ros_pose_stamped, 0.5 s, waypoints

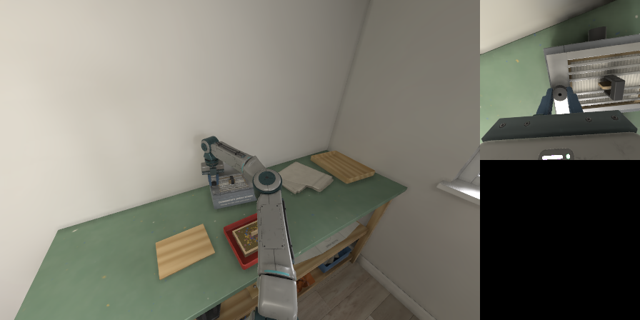R 707 -110 975, 0 0 -100, -25 -97 0, 26. Base. Camera 3 108 1532, 76 -41 -50, -47 -88 0
pose: {position: {x: 0.7068, y: -0.1095, z: 0.9754}, orientation: {x: -0.992, y: 0.126, z: 0.000, w: 0.002}}
gripper: {position: 0.0260}
base: {forward: 0.0000, left: 0.0000, turn_left: 0.000}

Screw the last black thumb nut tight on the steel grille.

pose: {position: {x: 0.7069, y: -0.1095, z: 0.9752}, orientation: {x: -0.906, y: 0.424, z: 0.000, w: 0.002}}
gripper: {position: 0.0167}
